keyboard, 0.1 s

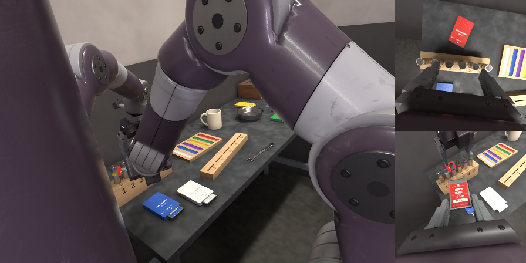R -173 330 524, -31 62 72, 92 1 38, 53. L -253 362 732, -24 94 25, 71 0 70, 94. Base. Camera 531, -5 41 91, 99 12 0

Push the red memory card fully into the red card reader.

R> d2 x10 L> d2 B 0 9 -0.4
